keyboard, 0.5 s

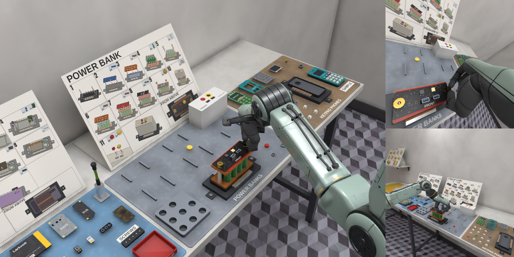R 129 757 849, 0 100 1, -7 -1 100, 0, tips 17 42 128, 24 68 130, 8 54 76, -13 52 68. Base. Camera 1665, -2 64 77, 100 3 0

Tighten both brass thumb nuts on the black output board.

> z5 thumb -4 -13 4 index -1 11 4
